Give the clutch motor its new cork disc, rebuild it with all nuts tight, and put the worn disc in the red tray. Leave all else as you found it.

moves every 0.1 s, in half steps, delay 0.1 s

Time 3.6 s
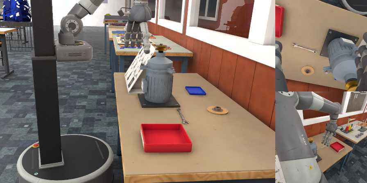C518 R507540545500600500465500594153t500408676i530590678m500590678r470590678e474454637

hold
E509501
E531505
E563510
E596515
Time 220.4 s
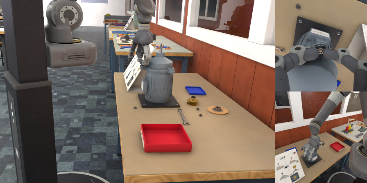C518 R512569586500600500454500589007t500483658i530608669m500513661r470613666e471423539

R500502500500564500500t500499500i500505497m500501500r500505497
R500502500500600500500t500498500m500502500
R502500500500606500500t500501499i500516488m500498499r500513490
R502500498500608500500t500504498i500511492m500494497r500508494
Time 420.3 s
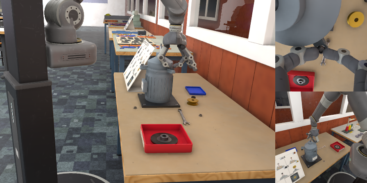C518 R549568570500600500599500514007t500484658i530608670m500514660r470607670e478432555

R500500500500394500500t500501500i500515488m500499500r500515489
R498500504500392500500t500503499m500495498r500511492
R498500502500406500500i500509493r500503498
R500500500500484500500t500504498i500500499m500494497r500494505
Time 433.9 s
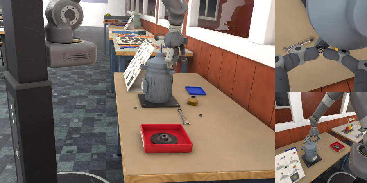C518 R549569570500600500545500589007t500484658i530617663m500514660r470617663e482430546

R500502498500608500500t500506497i500492505r500492505
R500500498500606500500i500492505r500492505
R500500498500590500500t500504498i500495503m500494497r500495503
R500500498500514500500t500501499i500502499m500498499r500501499
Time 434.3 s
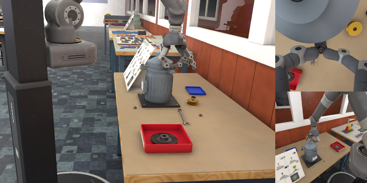C518 R549569570500600500596500530007t500484658i530607670m500514660r470607669e478432554

R500500500500436500500t500499500i500505497m500501500r500505497
R500500500500402500500i500505497
R500500500500394500500t500501500i500517487m500499500r500517488
R500500502500392500500t500503498i500512491m500496498r500513491
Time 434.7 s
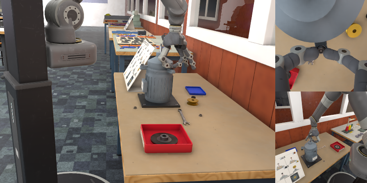C518 R549569570500600500584500554008t500484658i530610668m500514660r470609668e480431551

R500500502500406500500t500504498i500504497m500494497r500504497
R500500500500484500500i500493505m500494497r500494505
R500500500500566500500t500505498m500494497e490502525
R500500498500602500500i500492506m500493497r500492506
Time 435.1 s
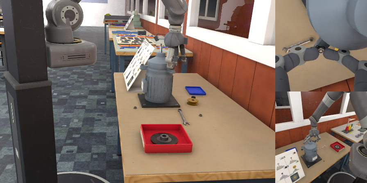C518 R548569570500600500545500589007t500484658i530618663m500514660r470618663e482431546

R502500498500608500500t500505497i500492505r500492505
R502502498500606500500i500492505m500492496r500493504
R502502498500590500500t500504498i500495503m500494497
R500500500500516500500t500501499i500502499m500498499r500502499
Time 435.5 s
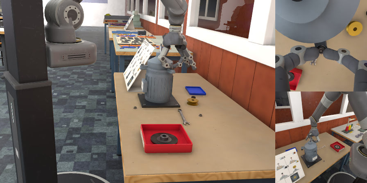C518 R549569570500600500592500539007t500484658i530609669m500514660r470609669e479432554

R500500500500436500500t500499500i500505497m500501500r500504498
R500500498500400500500i500505497m500502500r500504498
R500500500500394500500t500501500i500516488m500499500r500514489
R500500502500392500500t500503498i500512491m500495498r500511491
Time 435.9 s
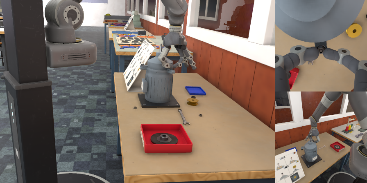C518 R549569570500600500589500545007t500484658i530610668m500514660r470611668e480431551

R500500502500408500500t500504498i500503498m500494498r500504497e508498477
R500500500500484500500i500495504r500495504
R498500500500566500500t500504498i500492506m500494497r500492506
R500502500500602500500t500505498i500492506m500493497r500492506
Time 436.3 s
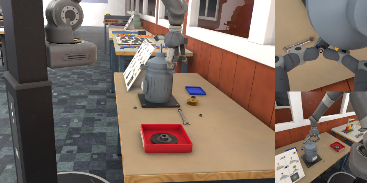C518 R549569570500600500540500592007t500484658i530620661m500514660r470620661e482431547

R500500500500608500500t500505497i500492506m500492496r500492505
R500500500500606500500i500492505r500492505
R500502500500590500500t500504498i500495503m500494497r500495503
R500500502500514500500t500501499i500501499m500498499r500502499
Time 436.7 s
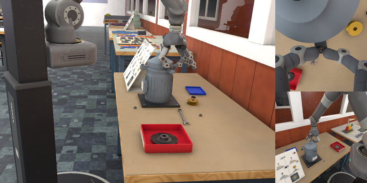C518 R549569570500600500596500530007t500484658i530609669m500514660r470609669e479432553

R500500502500436500500t500499500i500506496m500501500r500505497e507496487
R500500500500402500500r500505497
R500500500500394500500t500501500i500515488m500499500r500515488
R500500498500392500500t500503498i500511492m500495498r500511492
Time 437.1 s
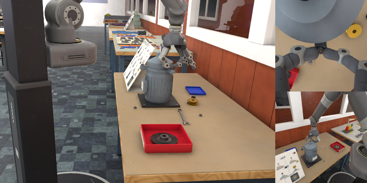C518 R549569570500600500584500554008t500483658i530611668m500514660r470611668e480432552

R500500498500408500500t500504498i500503498m500494498r500503498
R500502500500486500500t500504498i500492506m500494497r500493505
R500502500500566500500t500504498i500492506m500493497r500492506
R500502500500600500500t500505498i500492506m500492496r500492506
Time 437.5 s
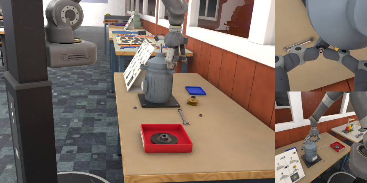C518 R549569570500600500545500589007t500484658i530618663m500514660r470618663e482431547

R500502500500606500500i500492505r500492505
R500502500500606500500i500492505r500492505
R500500500500592500500t500504498i500495503m500494497r500495503
R500500500500518500500t500501499i500502499m500498499r500503499e493502511
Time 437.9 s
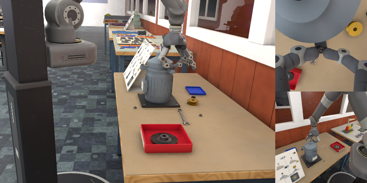C518 R549569570500600500595500531007t500484658i530608670m500514660r470608670e479432553

R500502500500438498500t500499500i500506497m500501500r500506497
R500502500500402498500
R500500500500394500500t500501500i500515488m500499500r500514488
R500500502500392500500t500503499i500510492m500495498r500511491
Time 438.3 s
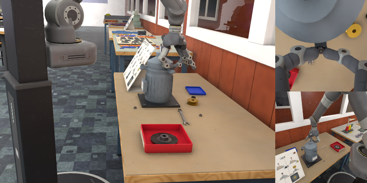C518 R549569570500600500584500554008t500484658i530612667m500514660r470612668e480431552

R500500502500408500500i500506495r500506495
R500500500500484500500t500504498i500496503m500494498r500495504
R500500498500566500500t500504498i500493506m500494497r500492506
R500500498500602500500t500505498i500492506m500493497r500492506
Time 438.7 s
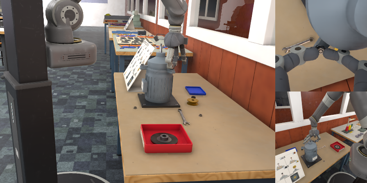C518 R549569570500600500545500589007t500484658i530620661m500514660r470620661e482431546

R500502498500608502500t500505497i500492506m500492496r500492506
R500502498500606500500i500493505r500492505e484510541
R500500498500588500500t500504498m500494497r500495503
R500500500500514500500t500501499i500501499m500498499r500501499
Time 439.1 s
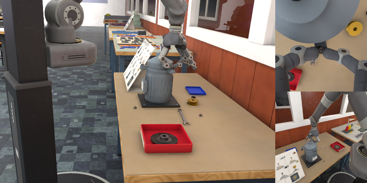C518 R549569570500600500592500539007t500484658i530612668m500514660r470611668e479432554

R500500500500438500500t500499500i500504497m500501500r500506496
R500500500500402500500
R500500500500394500500t500501500i500514489m500499500r500515489
R500500502500398500500t500503498i500510492m500495498r500510492
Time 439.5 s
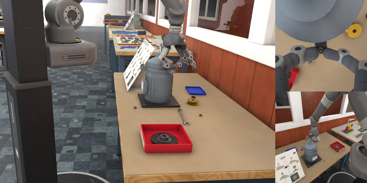C518 R549569570500600500584500554008t500484658i530612667m500515660r470612667e480431551

R500500502500410500500t500504498i500502498r500502499
R500500502500446500500m500494497r500496503
R500500500t500505498i500492506m500494497r500496503
Ri500492506m500493497r500496503
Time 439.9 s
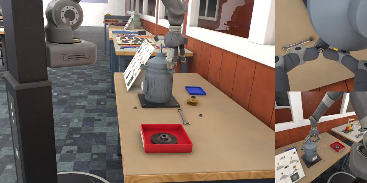C518 R549569570500600500538500593007t500484658i530619662m500513660r470618663e482431546

Rt500505497i500492505m500493496r500492506
R500500500500506500500t500506497i500492505m500492496r500492505
R500502498500532500500t500507496i500492505m500491495r500497502
R500502498500558500500r500502499
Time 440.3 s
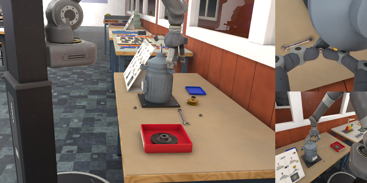C518 R549569571500600500537500593006t500484658i530613666m500513660r470610669e482431546

R500500500500570500500t500507496i500498501m500489494r500500499
R500500500500572500500t500508496r500501499
R500500500500572500500t500509495i500501500m500488493e487506529
R500500500500570500500m500487493r500499501
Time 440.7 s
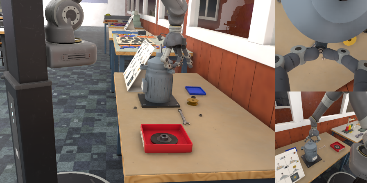C518 R549569570500600500572500569006t500484658i530607669m500513660r470610669e481431550

R500502500500570500500
R500502500500566500500t500507496i500499501m500489494
R500502500500538500500t500502498i500499500m500496498r500500499
R500502500500504500500t500499500m500501500r500502498
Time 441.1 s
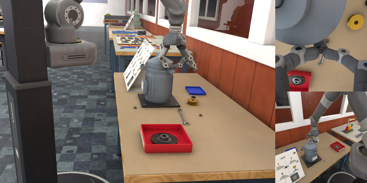C518 R549569570500600500599500515006t500484658i530609669m500513660r470609669e478432555

R500502500500460500500t500498500i500500499m500502500
R500500500500424500500i500501499r500502499
R500500500500408500500
R500500500500404500500t500505500i500517488m500496500r500514489
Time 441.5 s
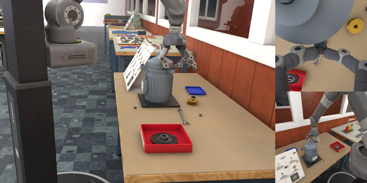C518 R549569570500600500595500531008t500483658i530607669m500514660r470610668e479432553

R500498500500406498500m500495500
R500498500500416498500t500501500m500499500
R500502500500460500500t500503497i500502498m500495497r500503498
R502502500500508502500i500497502m500495496r500497503
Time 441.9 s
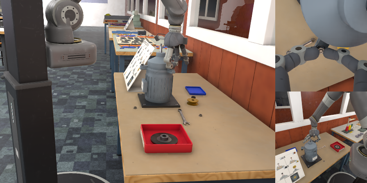C518 R548569570501600500544499590006t500484659i530623658m500514661r470623658e482430546

R500500500500538502500t500505497i500495504m500493496
R500500500500550500500t500506497i500494505m500492496r500493506
R500500500500552500500i500494505r500494505
R500502500500548500500t500505498i500496503m500493497r500496503
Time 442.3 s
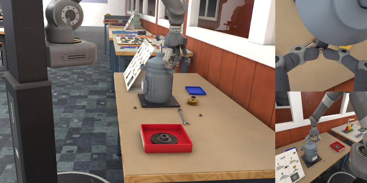C518 R549569570500600500561500579007t500484658i530619662m500514660r470620661e481431548

R500502500500528500500t500502499i500501499m500497499r500501499
R500502500500510500500t500499500i500504497m500501500r500504496
Rt500498500m500502500
Rt500496500m500504500r500503498
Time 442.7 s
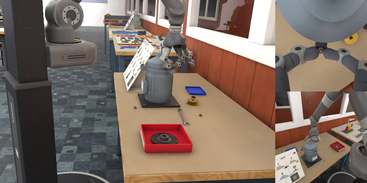C518 R549569570500600500578500563008t500484659i530617663m500514660r470618663e481431550

R500500500t500495500m500505500
Ri500501499r500501499
Ri500503497r500501499
Ri500504497r500503497
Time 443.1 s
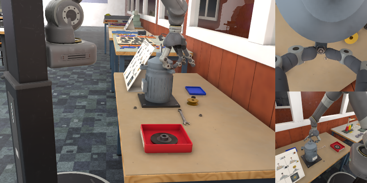C518 R549569570500600500578500563015t500480659i530620661m500518660r470621660e481431550

Ri500504497
hold
Ri500501499
Rr500501499
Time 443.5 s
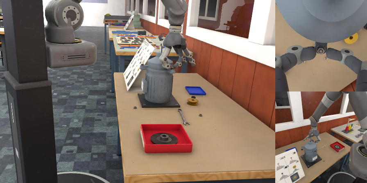C518 R549569570500600500578500563018t500478658i530625657m500519660r470624658e481431550

hold
Ri500502498
R500498500t500497500m500503500
R502482498
R504468496500502500500
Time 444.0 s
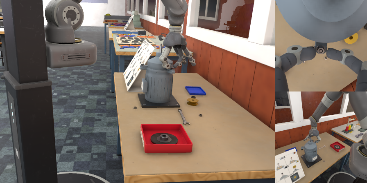C518 R549569570500600500578500563019t500478658i530623659m500520660r470624657e481431550

R511478489500508500500e494496501
R522500482500514500500
R533526475500522500500t500500499
R544546464500532500500
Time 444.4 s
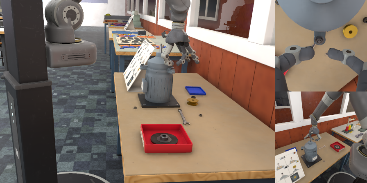C518 R552566568500600500582500557024t500475659i530623659m500522660r470625657e480430549

R550562459500540500500
R552572457500546500500
R552576457500550500500
R553576455500552498500
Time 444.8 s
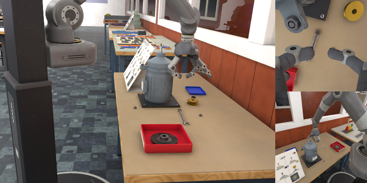C518 R562578560499600500595501532024t500476658i530623659m500522660r470625657e492440552

R555576455500552498500
R554574457500552498500
R552572459500548498500
R548570460500542498500
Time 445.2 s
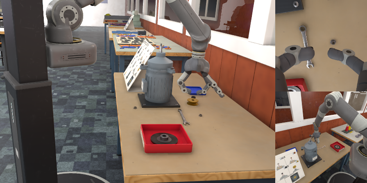C518 R575597549499600500599501488024t500476658i530623659m500522660r470625657e505456554

R542558464500534496500
R531544475500524496500
R515522487500512498500
R504506496
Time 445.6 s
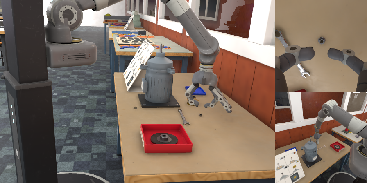C518 R583609542499600500594501465024t500476658i530623659m500522660r470625657e514469552

hold
hold
R500518500
R500534500
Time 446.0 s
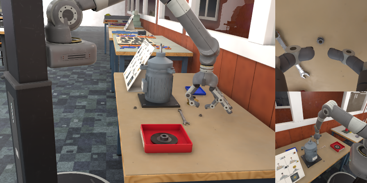C518 R583609542500600500594500465024t500476658i530623659m500522660r470625657e514470552

R500538500
R500530502
R498522500500498498500
R500516500
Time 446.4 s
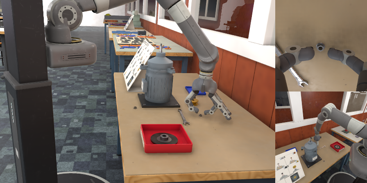C518 R583617542500600500594500465024t500476658i530623659m500522660r470625657e517475552

R500508500
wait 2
Rt500505500i500502498m500495499
hold
Rm500495500
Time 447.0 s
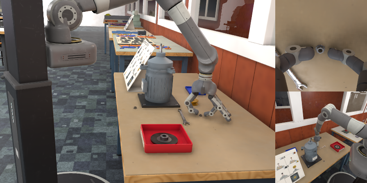C518 R583618542500600500594500466023t500476658i530623659m500522660r470625657e517476552

Rt500503500m500495500
Rt500503500m500495500
Rt500503500m500495500
Rt500504500m500495500
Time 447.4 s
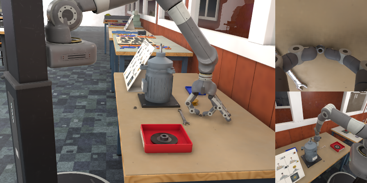C518 R583618542500600500594500466013t500480658i530622660m500516660r470625657e517476552

Rt500504500m500495500
Rt500504500m500495500
Rt500500499m500498499r500500501
Rt500502498i500500499m500495497r500496504
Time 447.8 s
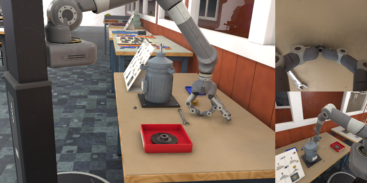C518 R583618542500600500594500466006t500483659i530622660m500512661r470625657e517476552

Rt500504497i500496503m500492495r500493506
Rt500504497i500493506r500491508
Rt500506497i500493505m500491495r500490508
Ri500495504r500493505
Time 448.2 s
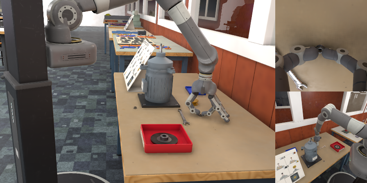C518 R583618542500600500594500466006t500483658i530615665m500512660r470617664e517476552

Ri500495503r500494504
Ri500493504r500495503
R498498500i500494504r500494504
R498492500i500492505r500493505
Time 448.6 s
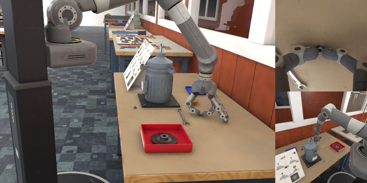C518 R584618542501600500594499466006t500483658i530611668m500511660r470612668e517476552

R500480500i500492505r500493504
R500470500i500495503r500497502
R500454500i500497501r500501499
R500436500500498502500i500498501r500499501
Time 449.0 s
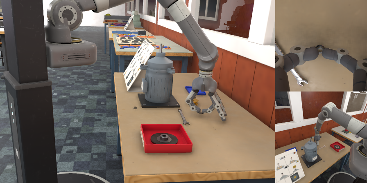C518 R583614542501600500594499466006t500483658i530603673m500511660r470604673e516473552

R502416502500494500500
R499408508500494500500i500496502r500498501e467446507
R502406520500494502500i500497501r500503498
R503412534500494502500
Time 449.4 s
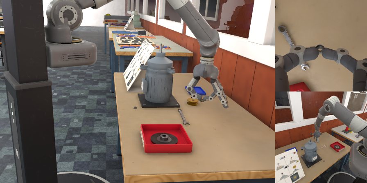C518 R583597542501600500595499469006t500483658i530600674m500511660r470603673e510462552

R503422551500494502500i500498501r500501499
R502434566500492502500i500497501r500499500
R498448580498492500500
R494462588498492500500r500497502
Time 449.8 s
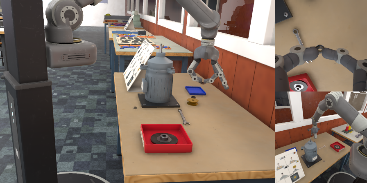C518 R584579553500600501597500474006t500483658i530597676m500511660r470605672e502454555

R485470593500492500500r500495503
R477478592500492502500
R467482591500492502500r500499500
R457484588500494500500r500499500
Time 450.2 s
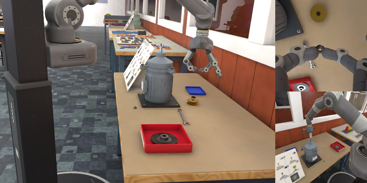C518 R581572573500600500598500480005t500483658i530595676m500511660r470601674e496452563

R450484584502494500500
R442484577502492500500r500497501
R435484570500492500500
R425484565500492500500r500496501
